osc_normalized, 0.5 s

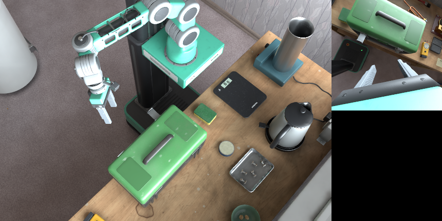R 124 -484 280, 30 -5 -95, 56 -80 22, 74. Camera 715 -762 1591, -30 30 -90, 72 70 -1

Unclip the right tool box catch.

[0.190, -0.207, -0.406, 0.264, -0.367, -0.319, -0.24]
